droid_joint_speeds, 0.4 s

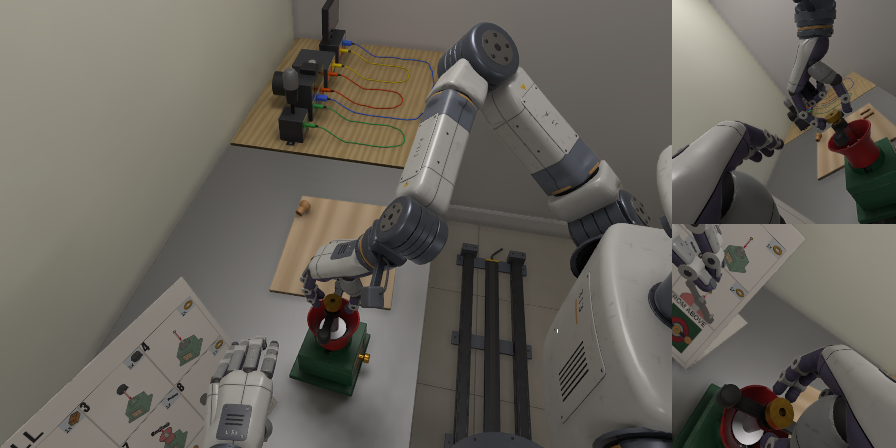R joints 129 21 -109 115 84 -77 101, 486 -24 189, 0 0 -100, 99 -14 0, 38, tips 15 20 124, 24 73 126, 6 74 125, -10 40 66, -21 39 60. L joints 58 52 -38 98 123 -64 -47, 538 150 204, 10 -57 -82, -15 80 -58, 96, tips 15 12 123, 21 -106 124, 4 -106 125, -13 -107 122, -28 -104 102. Torso joints 628. Base. Camera 375 408 835, 17 -67 -72, -97 -24 0

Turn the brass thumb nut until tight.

[-0.33, 0.55, 0.22, -0.01, 0.24, 0.83, -2.18, 0.61, 0.000, 0.000, 0.000, 0.000, 0.000, 0.000, 0.000, 0.000, 0.000, 0.000, 0.000, 0.000, 0.000, 0.000, 0.000, 0.00, 0.00, 0.00, 0.00, 0.00, 0.00, 0.00, 0.00, 0.000, 0.000, 0.000, 0.000, 0.000, 0.000, 0.000, 0.000, 0.000, 0.000, 0.000, 0.000, 0.000, 0.000, 0.000, 0.000, 0.000, 0.000, 0.000]
